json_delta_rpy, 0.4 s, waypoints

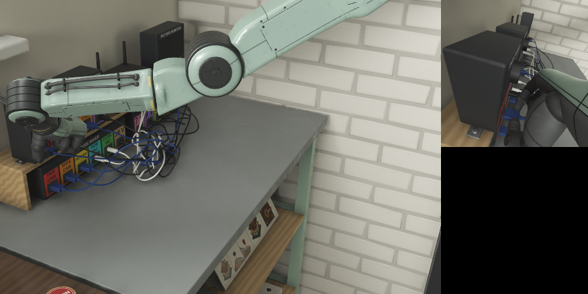R 757 207 124, 40 -7 -92, -9 -100 3, 6, tips 21 38 129, 24 73 132, 8 54 75, -13 52 67. Base. Camera -47 1004 707, 39 -80 -46, -90 -45 2

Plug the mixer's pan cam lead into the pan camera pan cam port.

{"arm": {"position": {"x": 12.9, "y": 1.0, "z": 0.5}, "rotation": {"roll": -0.4, "pitch": 0.0, "yaw": -0.4}, "grip": 0.00, "thumb": {"thumb_x": 6.1, "thumb_y": 28.6, "thumb_z": -16.9}, "index": {"index_x": 7.1, "index_y": -28.3, "index_z": -20.2}, "middle": {"middle_x": 0.0, "middle_y": 0.0, "middle_z": 0.6}, "ring": {"ring_x": 0.0, "ring_y": 0.0, "ring_z": 0.1}}}
